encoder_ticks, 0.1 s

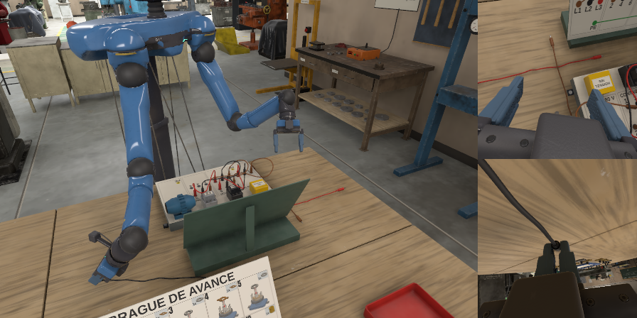R joints 47 33 59 -42 -100 -78, 322 -688 59, -58 -34 -74, 45 -89 5, 11. L joints -2 24 105 32 -103 -41, 604 85 218, 33 -52 -78, -85 -53 0, 94. Torso joints 731. Base. Camera 1036 -966 846, -47 72 -51, 85 53 -2
2581,2419,2723,1571,907,1166,11,2028,2322,3247,2409,873,1580,94,731,0,0,2048

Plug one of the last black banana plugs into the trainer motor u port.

2567,2514,2640,1707,865,1296,0,2028,2322,3249,2410,872,1580,94,731,0,0,2048
